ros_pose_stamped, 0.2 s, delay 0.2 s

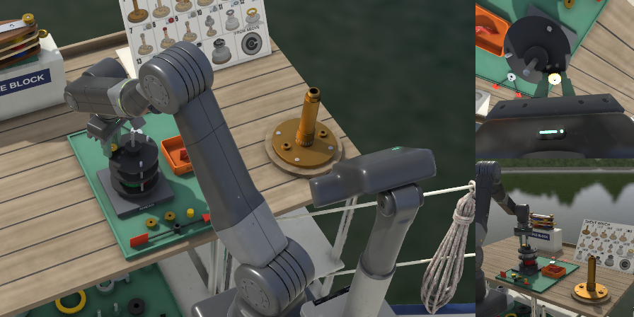R 595 134 160, 0 0 -100, -54 84 0, 23. Base. Camera -602 515 1580, 56 -34 -76, -46 -89 6
pose: {position: {x: 0.5955, y: 0.1336, z: 0.1599}, orientation: {x: -0.283, y: 0.959, z: 0.001, w: 0.001}}
gripper: {position: 0.0234}
base: {forward: 0.0000, left: 0.0000, turn_left: 0.000}

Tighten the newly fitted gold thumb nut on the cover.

pose: {position: {x: 0.5956, y: 0.1329, z: 0.1602}, orientation: {x: -0.310, y: 0.951, z: 0.001, w: 0.000}}
gripper: {position: 0.0384}
